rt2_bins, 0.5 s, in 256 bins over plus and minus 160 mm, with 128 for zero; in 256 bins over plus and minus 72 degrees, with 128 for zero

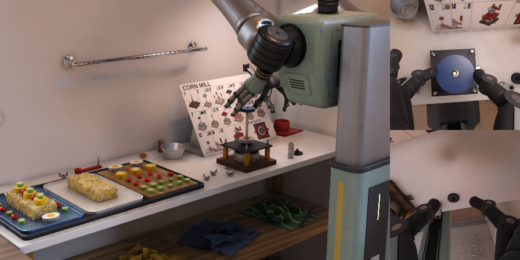R 509 -299 156, -26 4 -96, -16 -99 0, 42, tips 0 -31 145, 23 102 129, 0 29 147, -23 100 132. L 412 -24 222, 52 -6 -85, -13 -99 -2, 50, tips 0 35 145, 23 -79 145, 0 -32 146, -23 -78 145. Base. Camera -1203 1620 748, 73 -63 -26, -65 -76 0

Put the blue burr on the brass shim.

0 128 128 128 128 128 128 170 128 128 128 128 128 128 128 128 128 128 128 128 128 129 112 128 128 128 185 128 128 128 128 128 128 128 128 128 128 128 128 128 128 128
